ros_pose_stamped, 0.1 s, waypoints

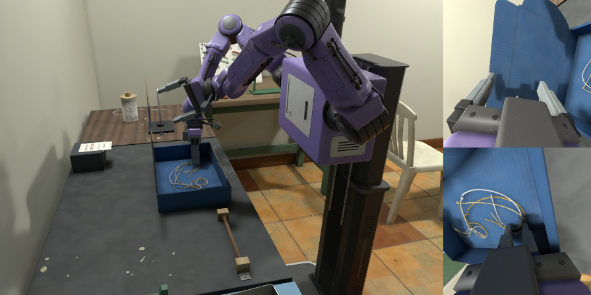R 427 -218 22, 6 37 -93, -13 -92 -37, 23. L 514 -80 293, 87 -32 -37, -38 4 -92, 94. Base. Camera 560 968 626, -18 -89 -42, -98 19 0
right_pose: {position: {x: 0.4268, y: -0.2181, z: 0.0222}, orientation: {x: -0.979, y: 0.071, z: -0.017, w: 0.190}}
right_gripper: {position: 0.0228}
left_pose: {position: {x: 0.5137, y: -0.0799, z: 0.2932}, orientation: {x: -0.505, y: 0.656, z: -0.476, w: 0.298}}
left_gripper: {position: 0.0939}
base: {forward: 0.0000, left: 0.0000, turn_left: 0.000}

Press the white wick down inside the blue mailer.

right_pose: {position: {x: 0.4271, y: -0.2181, z: 0.0209}, orientation: {x: -0.978, y: 0.071, z: -0.019, w: 0.193}}
right_gripper: {position: 0.0230}
left_pose: {position: {x: 0.5241, y: -0.0848, z: 0.3079}, orientation: {x: -0.501, y: 0.631, z: -0.502, w: 0.314}}
base: {forward: 0.0002, left: 0.0000, turn_left: -0.001}
